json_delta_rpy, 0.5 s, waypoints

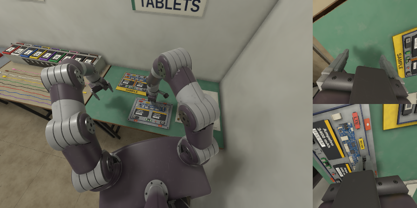R 437 -85 38, 0 0 -100, 90 -44 0, 10. L 546 243 87, 1 0 -100, 50 -87 1, 94. Base. Camera 10 -13 719, 51 -11 -85, -21 -98 0

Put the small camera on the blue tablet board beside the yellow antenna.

{"right": {"position": {"x": -0.8, "y": -1.1, "z": -10.4}, "rotation": {"roll": 0.4, "pitch": 0.0, "yaw": 0.0}, "grip": 0.26}, "left": {"position": {"x": 0.1, "y": 0.1, "z": -0.1}, "rotation": {"roll": 0.1, "pitch": 0.0, "yaw": 0.0}}}
